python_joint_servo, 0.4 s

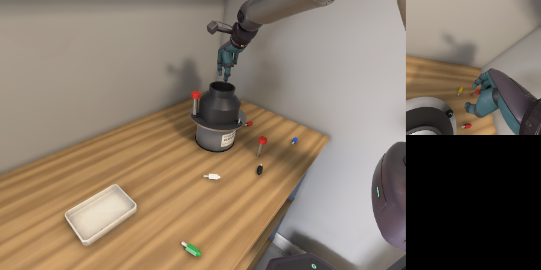R joints -22 49 -52 82 34 33 9, 666 -149 198, -2 1 -100, 76 -64 -2, 24, tips 15 20 124, 15 75 125, 6 44 74, -10 41 66, -21 39 59. Torso joints 710. Base. Camera 307 546 483, 42 -70 -58, -82 -56 8
arm.servo_j([-0.379, 0.849, -0.905, 1.429, 0.589, 0.572, 0.154])
arm.gripper.move(0.024)
arm.move_thumb(0.015, 0.020, 0.124)
arm.move_index(0.015, 0.075, 0.125)
arm.move_middle(0.006, 0.044, 0.074)
arm.move_ring(-0.010, 0.041, 0.066)
arm.move_little(-0.021, 0.039, 0.059)
torso.move(0.710)
base.move(0.000, 0.000, 0.000)

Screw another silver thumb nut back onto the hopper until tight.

arm.servo_j([0.282, 0.796, -0.216, 1.362, 0.728, 0.452, -0.813])
arm.move_index(0.015, 0.074, 0.125)
